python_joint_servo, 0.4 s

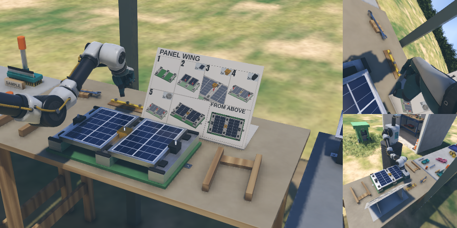R joints 51 25 64 24 -76 -29, 645 -451 112, 5 -20 -98, 97 24 0, 14, tips 17 27 106, 17 67 107, 6 44 75, -10 40 66, -21 39 60. Torso joints 340. Base. Camera -779 -896 811, 87 16 -47, 19 -98 2
arm.servo_j([0.895, 0.432, 1.109, 0.419, -1.327, -0.507])
arm.gripper.move(0.014)
arm.move_thumb(0.017, 0.027, 0.106)
arm.move_index(0.017, 0.067, 0.107)
arm.move_middle(0.006, 0.044, 0.075)
arm.move_ring(-0.010, 0.040, 0.066)
arm.move_little(-0.021, 0.039, 0.060)
torso.move(0.340)
base.move(0.000, 0.000, 0.000)

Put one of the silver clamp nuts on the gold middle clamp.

arm.servo_j([0.886, 0.432, 1.133, 0.417, -1.338, -0.498])
arm.gripper.move(0.013)
arm.move_middle(0.005, 0.044, 0.074)
arm.move_ring(-0.011, 0.040, 0.066)
base.move(0.068, -0.032, -0.003)
